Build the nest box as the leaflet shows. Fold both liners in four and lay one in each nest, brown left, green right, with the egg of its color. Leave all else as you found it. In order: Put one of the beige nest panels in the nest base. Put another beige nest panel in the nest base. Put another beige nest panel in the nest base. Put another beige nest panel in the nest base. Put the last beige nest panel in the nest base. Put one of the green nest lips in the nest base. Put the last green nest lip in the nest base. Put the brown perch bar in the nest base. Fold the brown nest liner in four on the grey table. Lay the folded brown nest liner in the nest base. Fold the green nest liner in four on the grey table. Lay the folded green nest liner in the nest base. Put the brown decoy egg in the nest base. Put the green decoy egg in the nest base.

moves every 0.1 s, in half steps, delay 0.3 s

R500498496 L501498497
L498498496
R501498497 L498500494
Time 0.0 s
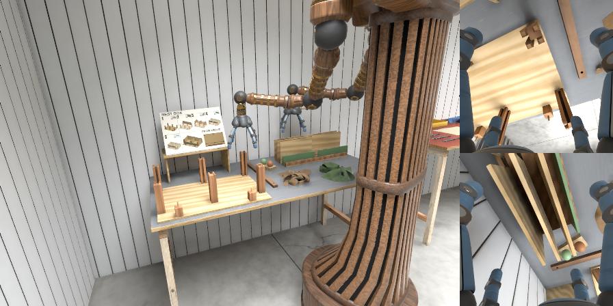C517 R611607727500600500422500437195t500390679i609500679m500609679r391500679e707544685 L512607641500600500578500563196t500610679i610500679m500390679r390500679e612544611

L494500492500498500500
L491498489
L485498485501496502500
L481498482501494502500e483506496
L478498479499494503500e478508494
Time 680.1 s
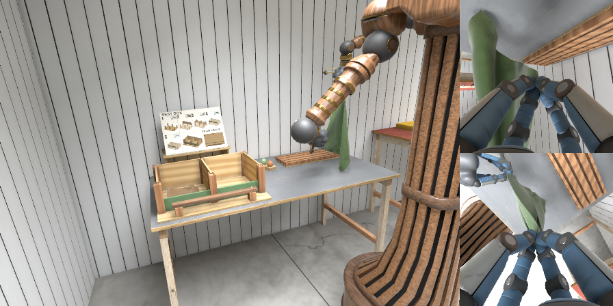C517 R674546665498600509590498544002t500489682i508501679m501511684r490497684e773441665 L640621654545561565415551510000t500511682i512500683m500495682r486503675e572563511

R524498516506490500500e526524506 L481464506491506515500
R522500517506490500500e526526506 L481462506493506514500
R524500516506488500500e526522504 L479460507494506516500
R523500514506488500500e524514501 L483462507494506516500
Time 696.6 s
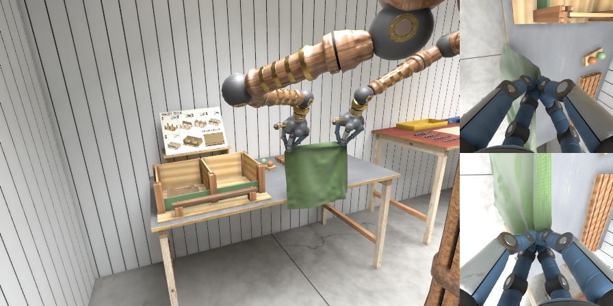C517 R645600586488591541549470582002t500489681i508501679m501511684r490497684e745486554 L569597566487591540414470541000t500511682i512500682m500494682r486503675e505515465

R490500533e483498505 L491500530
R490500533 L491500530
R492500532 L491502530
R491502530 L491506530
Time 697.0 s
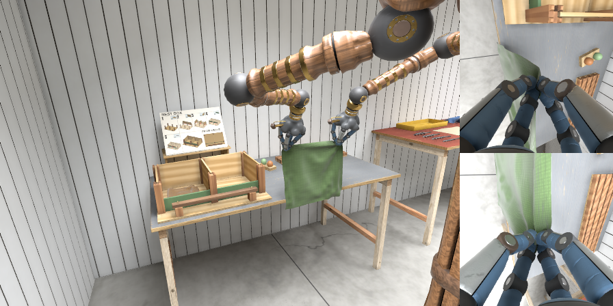C517 R642600593488591540549470582002t500489681i508501679m501511684r490497684e743487554 L567597573487591540414470541000t500511682i512500682m500494682r486503675e507514468

R492504527 L492506527
R496502517e486500504 L494502518
Re488498503 Le504494509
hold
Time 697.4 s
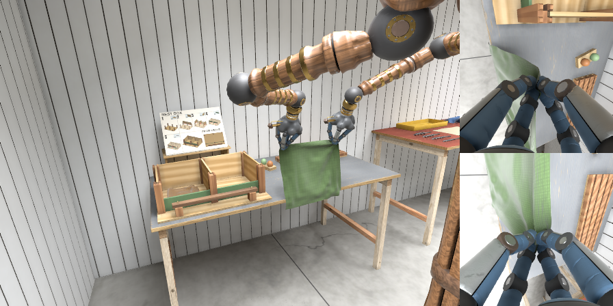C517 R640601601488591540549470582002t500489681i508501679m501511684r490497684e740488555 L565598580488591540414470541000t500511682i512500682m500494682r486503675e509515472

hold
hold
hold
L499498498
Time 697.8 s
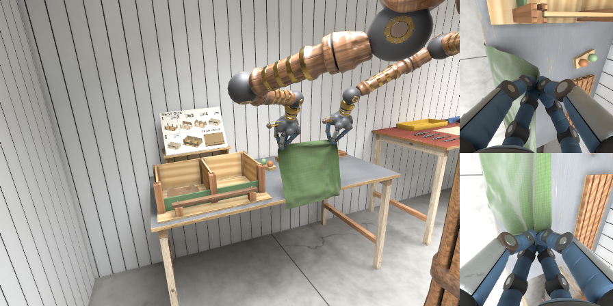C517 R639601603488591541549470582002t500489681i508501679m501511684r490497684e738487556 L564599583488591540414470541000t500511682i512500682m500494682r486503675e510513473

hold
hold
hold
hold
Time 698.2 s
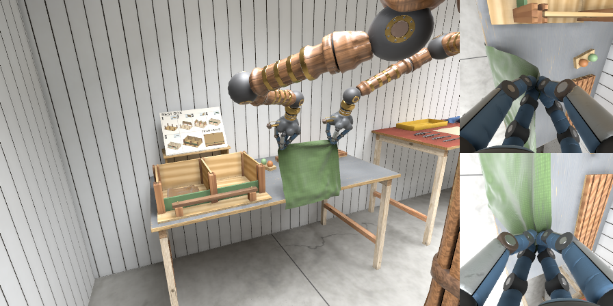C517 R639602603488591541549470582002t500489681i508501679m501511684r490497684e738488556 L564599583488591540414470541000t500511682i512500682m500494682r486503675e510514473

R497502512 L496504510
R491508525 L491508525
R490510533 L490510533
R492510532 L491510530
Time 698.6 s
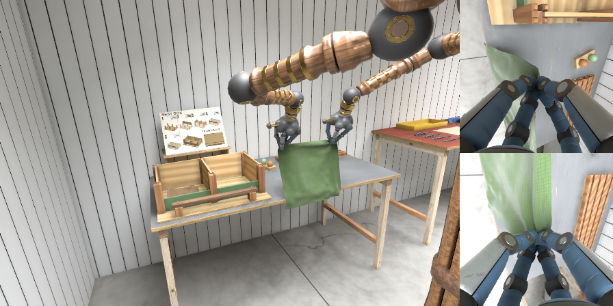C517 R639602603488591541549470582002t500489681i508501679m501511684r490497684e739488556 L564599583488591540414470541000t500511682i512500682m500494682r486503675e510514473

R493510529e474510505 L492512527
R494510526 L493512525
R493512525 L492514523
R492518523 L494518522
